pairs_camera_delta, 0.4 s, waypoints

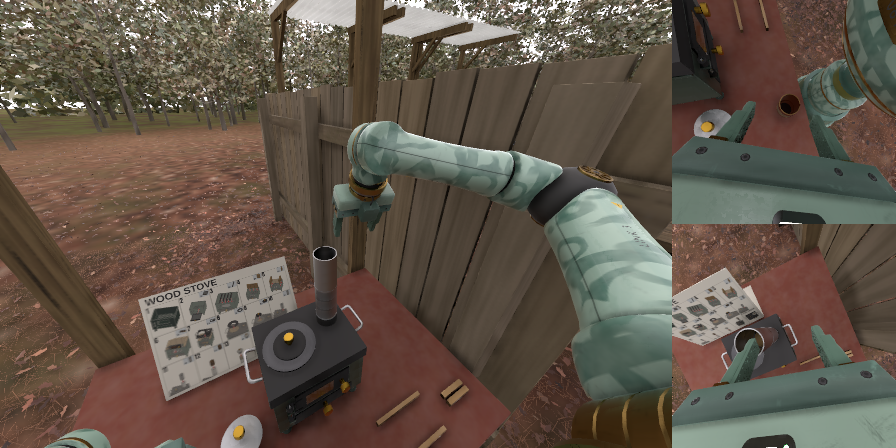R 43 9 518, -10 62 78, 96 -15 24, 74. L -177 423 320, 61 69 39, 7 45 -89, 77. Base. Head -29 29. Camera 753, 0 -88 -48

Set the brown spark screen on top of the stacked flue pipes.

R: position x=+65 y=-8 z=+12 rotation rx=-1.5 ry=-14.8 rz=-8.8 | L: position x=+47 y=+80 z=+22 rotation rx=+0.1 ry=+25.4 rz=+7.4 grip=+9 | base forward=+0 left=+0 turn_left=+0.0 | head pan=-0.1 tilt=+0.2
